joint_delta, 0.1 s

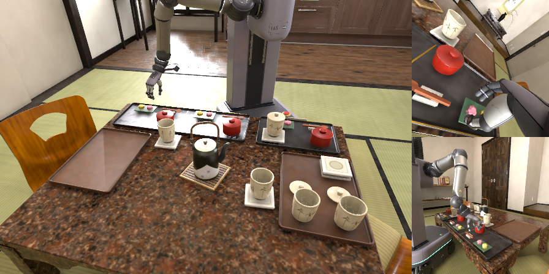R joints 39 109 29 96 -71 51 25, -44 -541 417, 0 0 -100, 61 -79 0, 39, tips 13 13 104, 20 65 105, 5 65 105, -8 34 56. Torso joints 445. Base. Camera 1159 -591 996, -79 20 -58, 26 97 -3

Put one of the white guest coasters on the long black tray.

R508499493497500500501501t500499500i500500500r500500499 T509 B500500500
